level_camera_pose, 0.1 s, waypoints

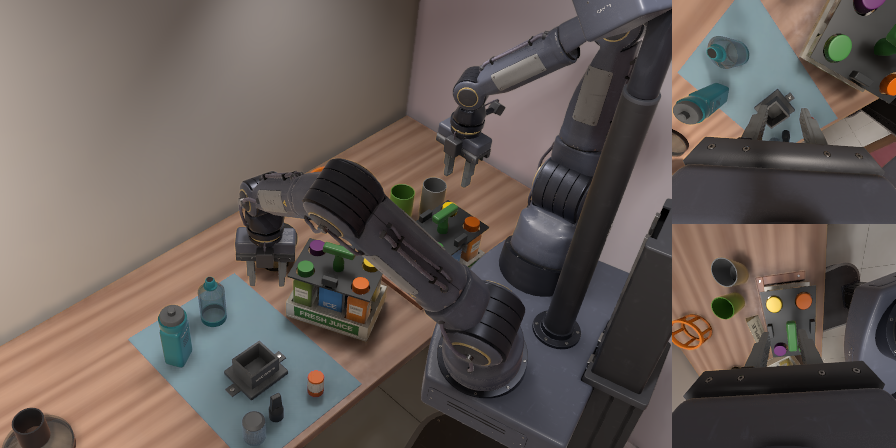R 302 1068 1302, 0 100 -1, 67 0 -75, 40. L -96 1131 1041, 0 100 0, 100 0 1, 46. Base. Camera 2092, 2 68 73, 100 -4 0
R576767575500600499567500425040 L476783510500600500600500501046 B500500500

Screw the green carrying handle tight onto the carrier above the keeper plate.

R576767576500600501568500426040 L476783510500600500600500499046
